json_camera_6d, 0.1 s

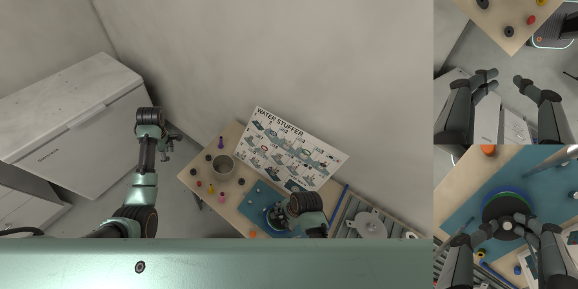R 270 303 731, 0 54 84, -26 -81 52, 23, tips 0 -20 145, 12 21 146, -12 20 146. L -211 40 761, 0 54 84, -1 84 -54, 24, tips 0 21 145, 12 -20 146, -12 -20 147. Base. Head 0 57. Camera 1654, 0 -54 -84
{"right": {"position": [0.270, 0.303, 0.731], "rotation": [-0.965, 0.220, -0.142, -0.262, -0.814, 0.518], "gripper": 0.023, "thumb": [0.000, -0.020, 0.145], "index": [0.012, 0.021, 0.146], "middle": [-0.012, 0.020, 0.146]}, "left": {"position": [-0.211, 0.040, 0.761], "rotation": [1.000, 0.005, -0.006, -0.007, 0.843, -0.538], "gripper": 0.024, "thumb": [0.000, 0.021, 0.145], "index": [0.012, -0.020, 0.146], "middle": [-0.012, -0.020, 0.147]}, "base": [0.000, 0.000, 0.000], "head": [0.001, 1.001]}

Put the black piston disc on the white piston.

{"right": {"position": [0.271, 0.306, 0.735], "rotation": [-0.965, 0.220, -0.143, -0.262, -0.815, 0.517], "gripper": 0.009, "thumb": [0.000, 0.001, 0.136], "index": [0.012, 0.003, 0.140], "middle": [-0.012, 0.004, 0.140]}, "left": {"position": [-0.211, 0.040, 0.760], "rotation": [1.000, 0.005, -0.006, -0.007, 0.843, -0.538], "gripper": 0.024, "thumb": [0.000, 0.020, 0.145], "index": [0.012, -0.020, 0.146], "middle": [-0.012, -0.020, 0.147]}, "base": [0.000, 0.000, 0.000], "head": [0.000, 1.001]}
